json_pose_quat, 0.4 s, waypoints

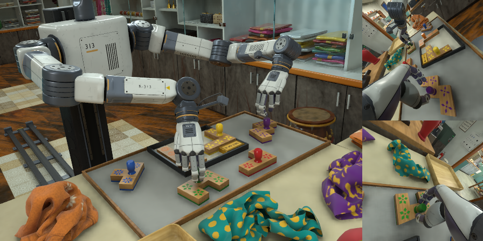R 660 -80 55, 0 0 -100, 75 -67 0, 25, tips 15 26 124, 24 67 125, 6 66 126, -10 40 66, -21 39 60. L 613 319 96, 0 0 -100, -8 100 0, 33, tips 15 -23 124, 24 -71 125, 7 -71 125, -10 -40 66, -22 -39 60. Base. Camera 1236 -640 546, -69 62 -39, 69 72 -7
{"right": {"position": [0.660, -0.080, 0.055], "rotation": [0.002, 0.913, 0.408, 0.000], "gripper": 0.025, "thumb": [0.015, 0.026, 0.124], "index": [0.024, 0.067, 0.125], "middle": [0.006, 0.066, 0.126], "ring": [-0.010, 0.040, 0.066], "little": [-0.021, 0.039, 0.060]}, "left": {"position": [0.613, 0.319, 0.096], "rotation": [0.000, 0.042, -0.999, -0.002], "gripper": 0.033, "thumb": [0.015, -0.023, 0.124], "index": [0.024, -0.071, 0.125], "middle": [0.007, -0.071, 0.125], "ring": [-0.010, -0.040, 0.066], "little": [-0.022, -0.039, 0.060]}, "base": [0.000, 0.000, 0.000]}

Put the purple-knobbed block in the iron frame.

{"right": {"position": [0.660, -0.080, 0.047], "rotation": [0.002, 0.913, 0.408, 0.001], "gripper": 0.012, "thumb": [0.015, 0.030, 0.125], "index": [0.024, 0.058, 0.125], "middle": [0.006, 0.059, 0.126]}, "left": {"little": [-0.021, -0.039, 0.060]}}
